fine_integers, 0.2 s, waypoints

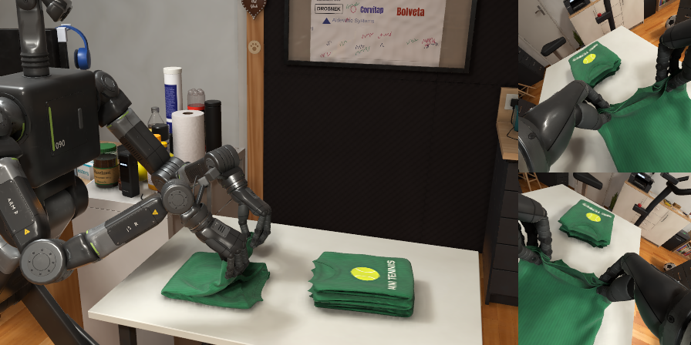R 544 -76 895, -1 25 -97, 100 1 0, 1, tips 15 37 126, 22 51 126, 4 54 127, -12 48 120, -28 49 109. L 541 61 895, -1 -24 -97, -100 1 0, 0, tips 13 -39 125, 21 -52 126, 5 -54 127, -12 -47 120, -28 -49 110. Base. Camera 977 -1196 1531, -30 90 -32, 95 32 0
54356,-7628,89451,-20752,-20951,-2601,83,1498,3679,12572,2238,5103,12591,409,5421,12678,-1224,4820,11984,-2793,4914,10944,54064,6148,89527,20744,-21013,2511,0,1287,-3917,12451,2103,-5208,12609,538,-5418,12670,-1177,-4713,12021,-2797,-4886,10954,0,0,0

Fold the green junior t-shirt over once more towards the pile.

54980,-7629,88023,-20745,-20617,-1898,0,1943,7367,10860,1846,3052,11668,495,4308,12119,-1177,4876,12041,-2787,4911,10944,54578,6084,88208,20606,-20735,1885,0,1903,-7188,10842,1898,-3260,11731,497,-4175,12086,-1156,-4708,12030,-2757,-4958,10947,3,-3,0
